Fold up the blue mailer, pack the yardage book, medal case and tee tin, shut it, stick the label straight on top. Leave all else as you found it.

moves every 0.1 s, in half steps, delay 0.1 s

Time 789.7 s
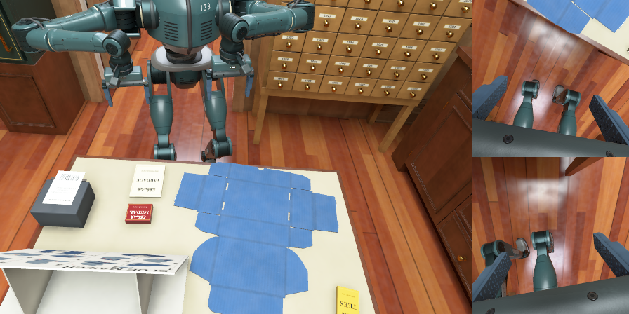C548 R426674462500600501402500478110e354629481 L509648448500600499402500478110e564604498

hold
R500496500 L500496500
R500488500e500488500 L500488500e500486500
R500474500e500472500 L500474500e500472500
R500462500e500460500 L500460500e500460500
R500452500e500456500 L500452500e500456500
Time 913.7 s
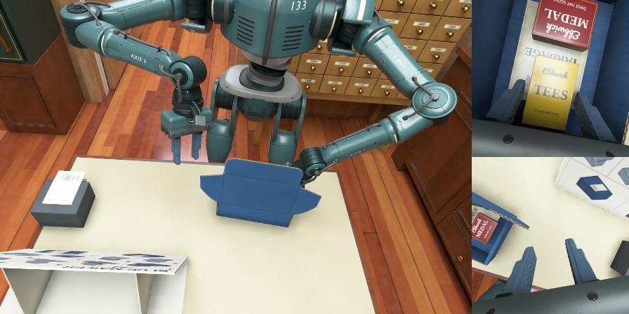C548 R484647377496597474419482444040e421591429 L545699386463593506515500599065e626604391

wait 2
L500484500
L500466500
L500450500
L500440500
L500428500
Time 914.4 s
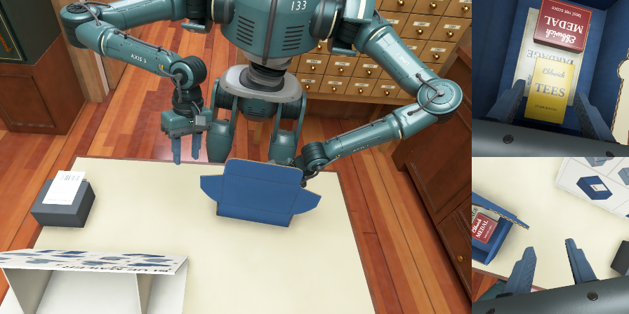C548 R484647377496597474419482444040e421591429 L545693386463593506515500599065e628601392

L500424500500500500497e517452504
L507434501
L518450500501500498490
L537462499
L550468499502500501494
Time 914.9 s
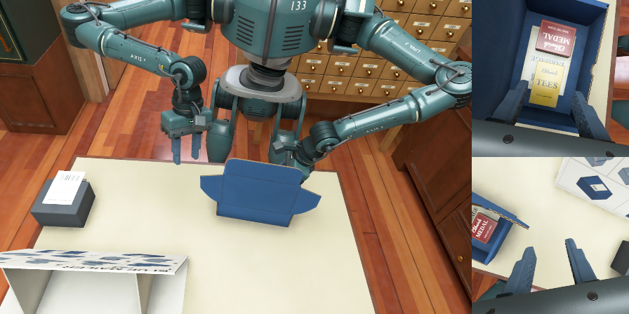C548 R484647377496597474419482444040e421591429 L547676386463593505515500599054e634591394

L548478501
L536488501500500500500
L518496500
hold
hold
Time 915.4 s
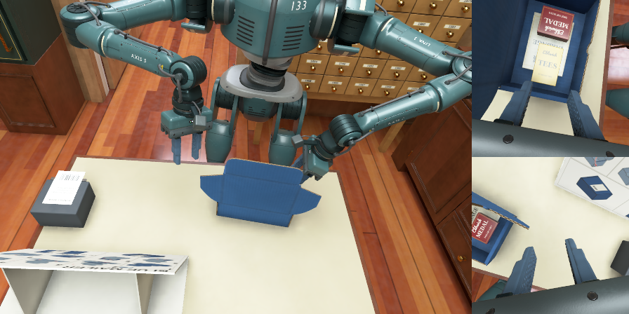C548 R484647377496597474419482444040e421591429 L557671386463593505515500599048e643588401

hold
B498499500
B493493499
B485486498
B477478496
B471473495
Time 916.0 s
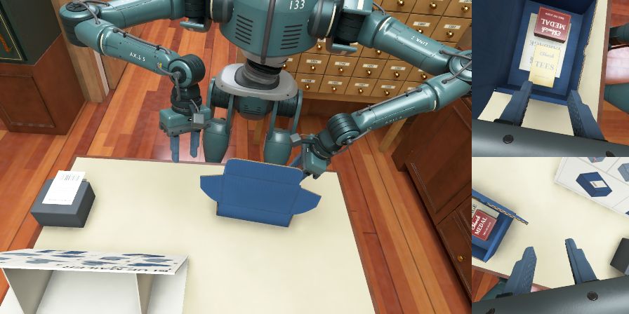C548 R482647380496597475419482444040e419591432 L555671389463593506515500599048e641589404

B467468495
B464466495
B464466494
B466467494
B469470495
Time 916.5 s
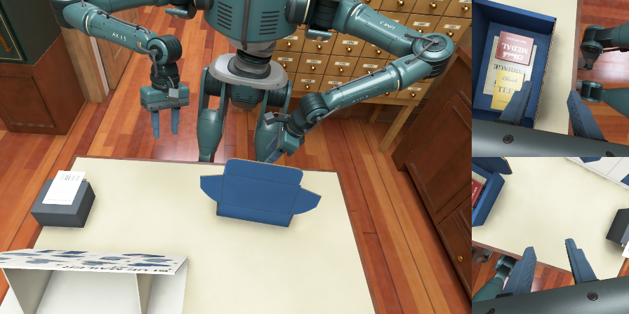C548 R466647401495597474418482446040e405591454 L540671408463593506517500599048e626589421

B474476496
B481482497
B489490498
hold
hold
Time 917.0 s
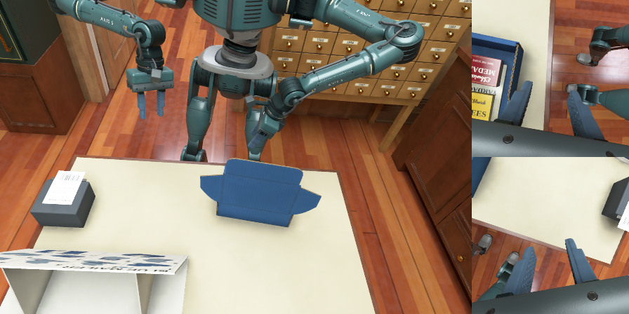C548 R455647416495597474417482447040e395591470 L529671423463593507518500598048e616588434

hold
hold
hold
hold
hold
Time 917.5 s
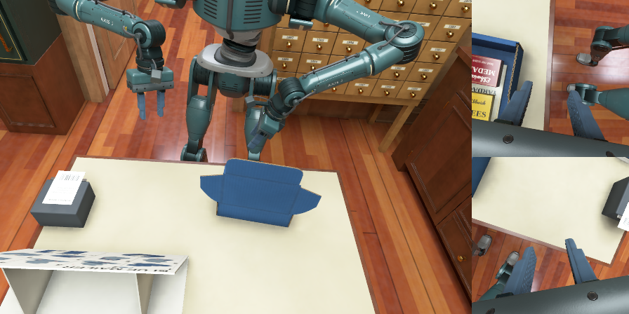C548 R456647416495597475417482447040e395591470 L529671422463593507518500598048e616589434

R513500485498492496500 L516488484499498502500
R528500466495482491500 L532476467497494503500
R548500441490472484500 L548468451499490504500
R563502427487462479500 L554466446498490506497
R570504418486456476500 L562460437496490507500
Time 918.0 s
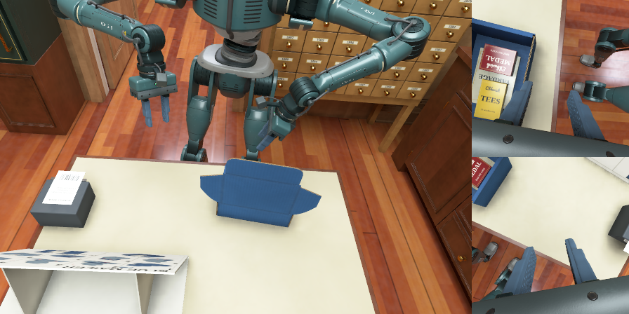C548 R463647407507595470424486436040e397592467 L536666415461592504513501599048e621587438

R574506413485456474500 L568458429495488506500
R575510412485458474500 L571458424496486505500
R573514418485462477500 L569460422498486506500e523488529
R564518431488470483500 L569460422496486507500
R552520447493482489500 L569464419495486506497
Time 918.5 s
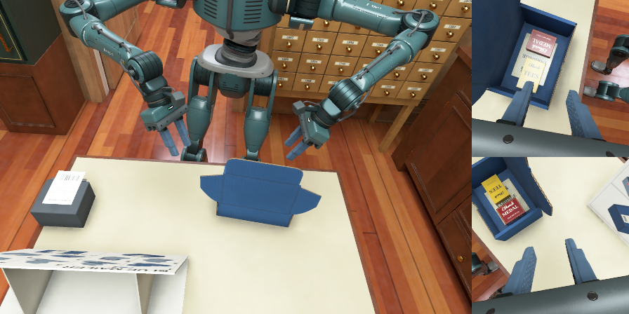C548 R482650386538587468450490414040e407600458 L554655396455589496502505600045e630586448

R536526465497492495500e537514476 L569466417495486506500
R524528481 L567470415496484507497
R509520492 L563474417496484507500
L558478421495486506500
R500500500 L543486435495490503500
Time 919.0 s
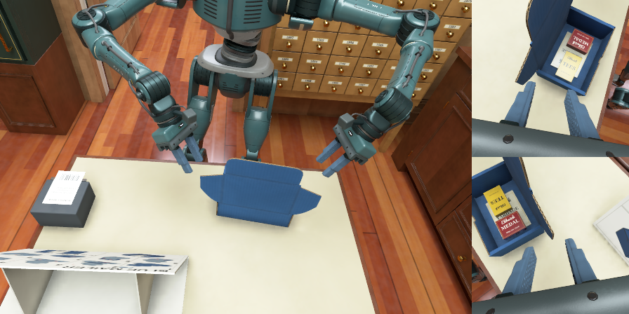C548 R489655379543585469455490411040e416604453 L571647375450586487488508599040e631586449

L527496455497492503500
L506510474
L492522488
L488518495
hold
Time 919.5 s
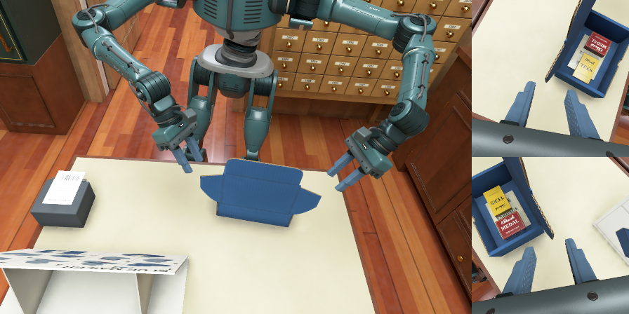C548 R489655379543585468455490411040e416604453 L575648366449585484484509598040e628587445

hold
hold
R508516494 L488516498e494496495
R516534487 L475530495
R524546483500498500500 L468542492
R522546482 L468546492
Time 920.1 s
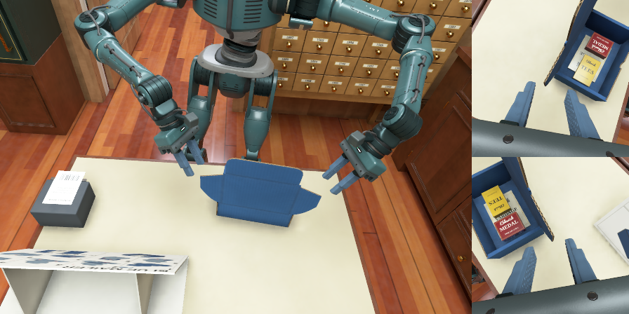C548 R490658378543585469455490411040e418606452 L572651365449585483484510598040e626588443

R523544488 L471544491
R520538491500500500495 L475538492498500499496
R515524494 L484526497
R508510499501502498483 L492514501500500500485
R505502507503502500500 L496506507503498500500
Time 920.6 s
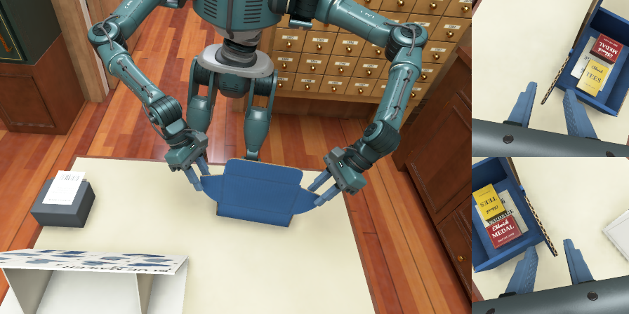C548 R496668375543585469456490411035e425611450 L565661363450585483484510598036e622592438

R504502511504502498483 L498502509504498501483
R503500513506502499500 L501500511506498499500
R503500515507504498486 L501500514506496499485
R504500517506506499500 L502500517506494499500
R503500515506510499500 L502500517506492499500
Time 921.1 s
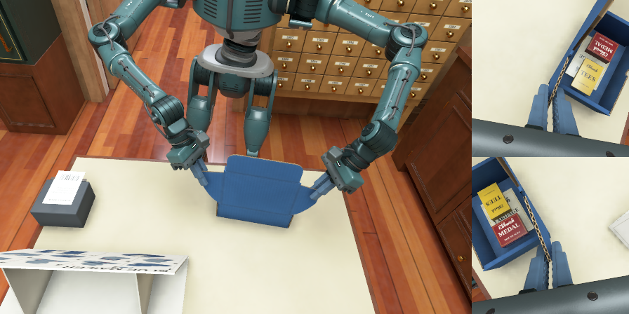C548 R497669378544585472454495412003e425612450 L565662366450585486482506598004e622591439

R506500518503520500500 L502500520503484500500
R509502518498530499500e487492503 L499500520500472500500e521482522
R512502520496542499500 L496502520496458502500e526480529
R515502520496550499500 L495502519496448502500e523480529
R516502518495554496500 L492502519497446503500e518480522
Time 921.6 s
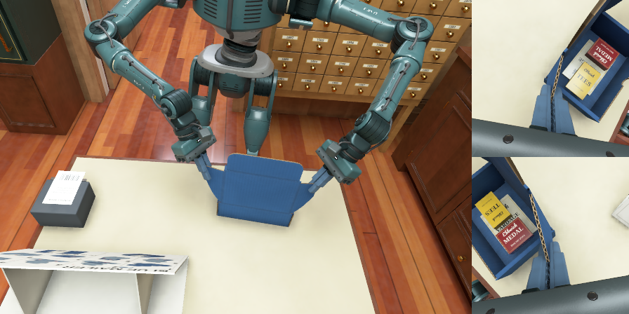C548 R499669382538585463436495424002e422610451 L565662371453585476463505593002e627589444

R519504515494552495500 L491504521498448506500e511490515
R520504514492550494500 L488504521498450506500e513500516
R521504512491550492500 L486504520498450506500e510518510
R522504511488550493500e521522499 L485506519496448507500e503528505
R524506509488552493500e551536498 L483508517495446509500
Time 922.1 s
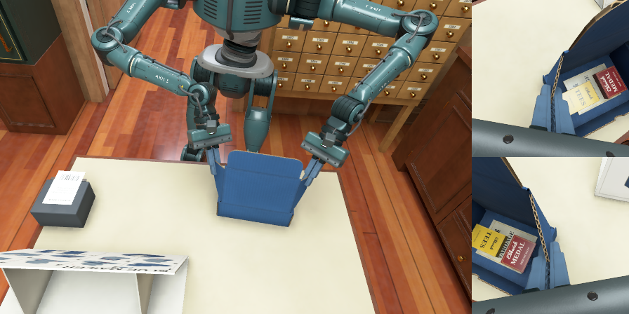C548 R503670386518581444408494462002e427616451 L562663376466582453425506566002e631588449

R525506508484554492500e561544501 L483508517495444509500
R525508508482554490500e566546502 L480508518492446509500
R525508508479550491500e566536502 L482508516490448512500
R523508506479546491500 L481508513489452514500
R519512508477536494500 L486510514484462513500
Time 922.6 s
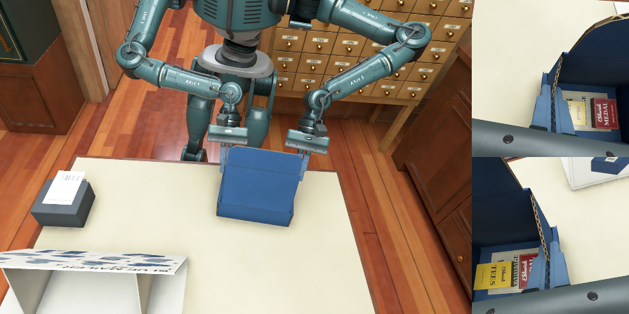C548 R509671388493571430400498509002e442625450 L558665380487575435402502522002e628594446

R514516509473522498500 L492516516480476509500
R509524515465510502500 L498522522471490507500
R505530519458502507500 L502530525461500507500
R503530518458496510500 L504530527461504504500
R501524514468492510500e507516511 L505524519469508500500
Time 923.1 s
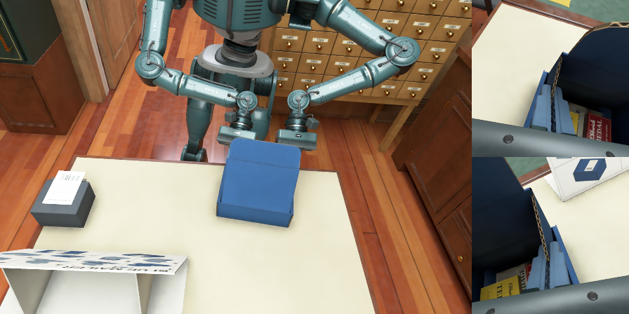C548 R512675391479549415404506527002e452633454 L557669385494555417400494503002e626605445

R499516507482492509500 L501516511483506499500
R500508503493496505500 L499508504494504498500
L499502502
hold
L497500500503502500522
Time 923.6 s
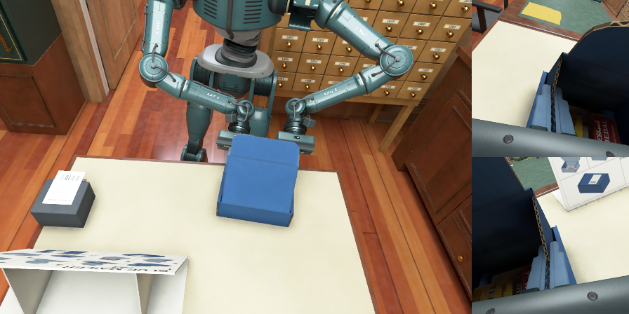C548 R512679393481535408403506522002e452636456 L557672387491541409400495507002e626610447

hold
hold
hold
hold
L502496510
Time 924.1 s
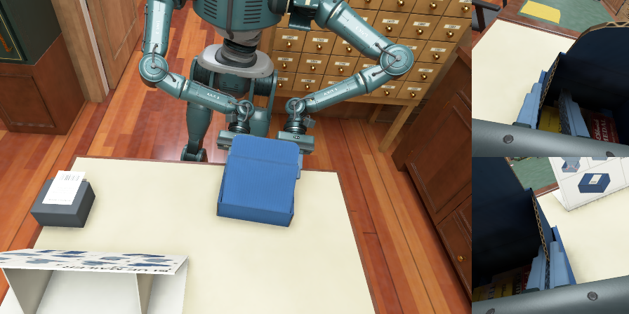C548 R512679393481535408403506522002e452636456 L557672388490542410400495508024e626610447

L504490524500500500505
L512484533
L525478536500500500508
L531472525505500497500
L529464509512504495500
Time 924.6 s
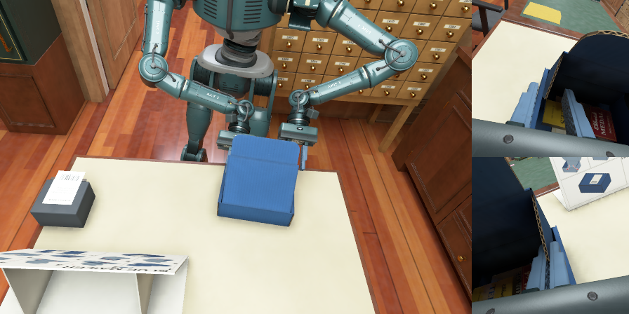C548 R512679393482535408403505522002e452636455 L561669394490543410400495508033e630608451

L524456493523508488500
L520454488535512482500
L516454487542516480504
L513458487545518480500e509452508
L510460488546520478500
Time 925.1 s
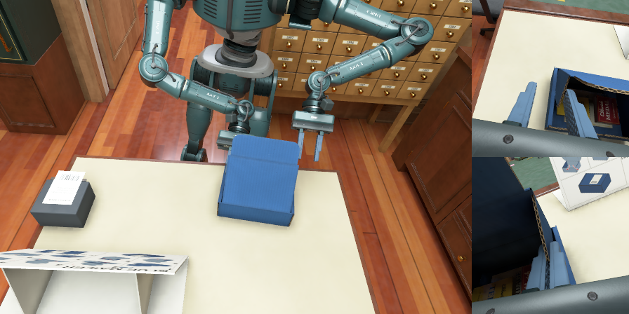C548 R512679393481535408403505522002e452636455 L566657393490566426402505518037e637596459

L507462488549522475500
L505464488547528474505
L500470487542534475500
L495478488532542477505
L486484486523548478500
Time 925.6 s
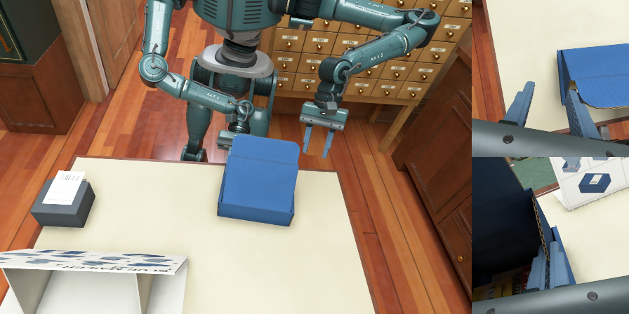C548 R512679393482534408403505522002e452636455 L568648389494591459412515545046e634587453

L477490487519554480504
L470492486515558481500
L467492486511558483504
L465492489508558484500e464482462
L459494490508560484505
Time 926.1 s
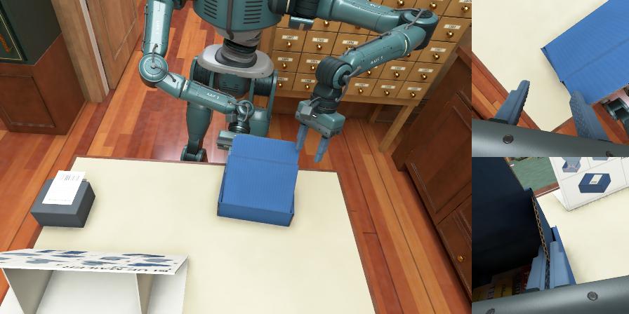C548 R512679393481534408403505522002e452636455 L561645386494597476448518583055e626584443

L456494490507560485500
L454496490507560485504
L442496491506558487500
L433496494505554488500
L428500503504538493500e438486462
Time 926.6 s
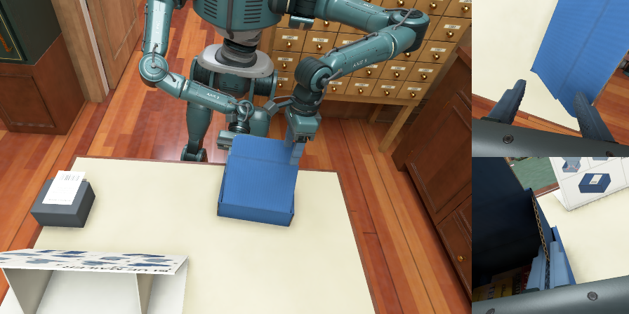C548 R512679393481534408403505522002e452636456 L548644383497599484500516599064e614581433

L429504511503520497500e443488469
L434510518e455498476
L444518524
L466524529500500500500
L486530530503500500495
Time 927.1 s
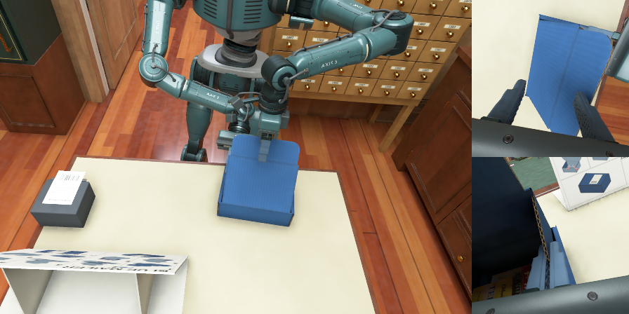C548 R512679393481535408403505522002e452636456 L531646388498599486514514598064e601580425

L497540532507500498500
L500550528511500499500
L500558518514500499500
L501562508516500500500
L499558494513500500500
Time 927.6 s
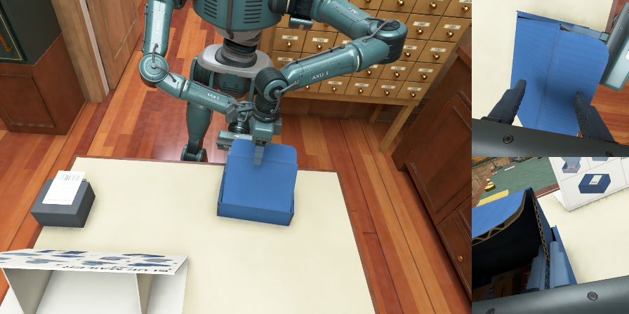C548 R512679393481533408403506522002e452636456 L531657393500600495514505599063e599584424

L498552480508498499492
L498544475
L496534473500500500494e482510493
L497524479
L500518487
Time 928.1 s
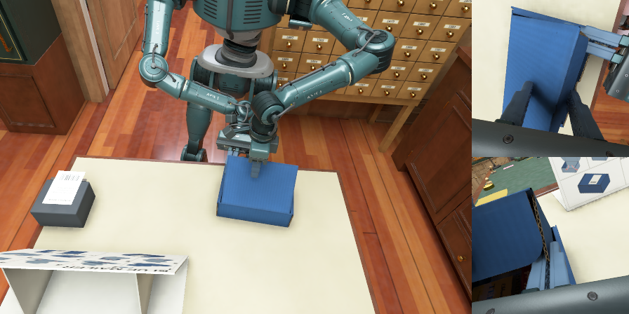C548 R512679393481534408403505522002e452636456 L530666390500600501515499599048e594590422

L500514487497498500500
hold
L502514491496498502497
L502514491
hold
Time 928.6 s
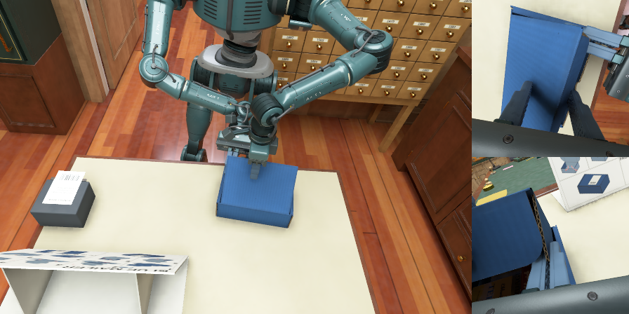C548 R511679392481534408403505522002e452636455 L530667389500600502514498599048e593590421

R501502498500500500500
hold
R500500500
hold
R500502497500500500500
hold
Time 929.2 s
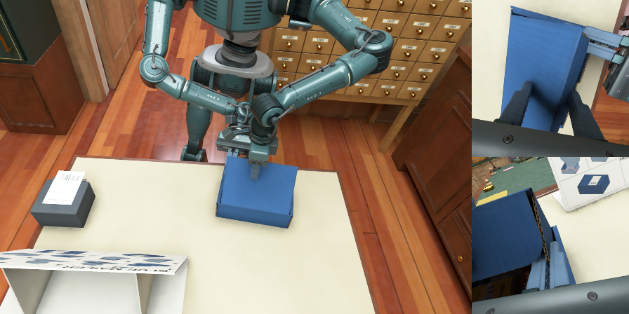C548 R511679392481533408403505522002e452636455 L529667389500600501514499599048e593590421

hold
hold
R501502498500500500500
hold
hold
R500500500
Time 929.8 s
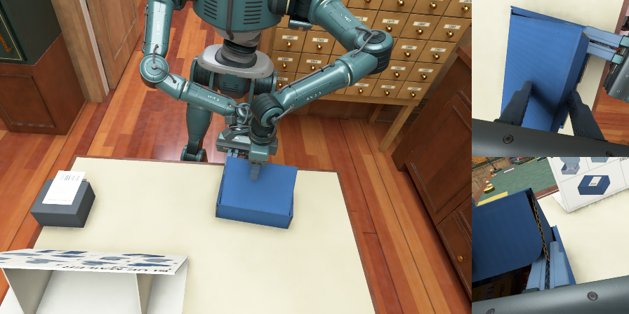C548 R511679392481532407403506522002e453637456 L529667389500600500514500599048e593590421

hold
R500500500502500501516
hold
hold
hold
R502496507501500498500
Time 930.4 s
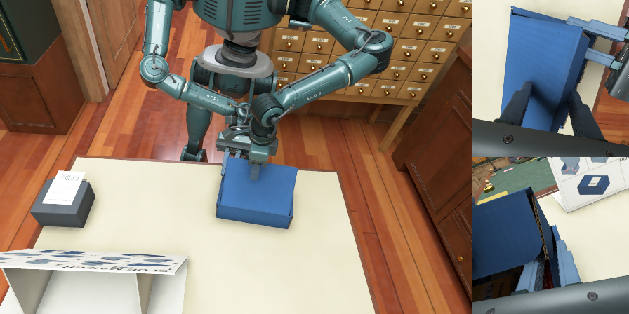C548 R511679392480532407403505522018e452637456 L529667388500600500514500599048e593590421

R506488528504500498500
R507480545
R506478552
R494484545e486500501
R476488529
